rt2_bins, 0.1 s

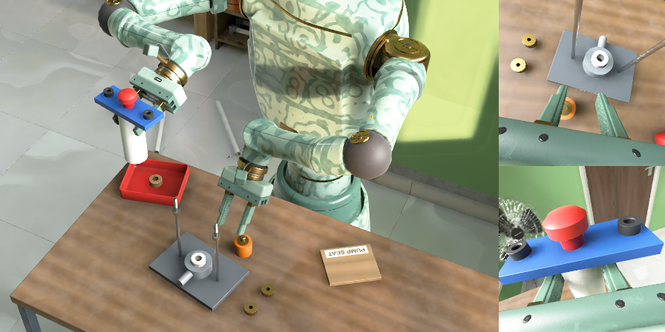R 585 -82 354, 95 6 -31, 6 -100 -1, 48. L 483 107 98, 56 7 -82, 13 -99 0, 43. Base. Camera 1299 878 1394, -53 -47 -70, -67 74 1

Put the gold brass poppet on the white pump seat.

0 128 128 128 128 128 128 163 120 131 128 128 129 131 156 128 128 128
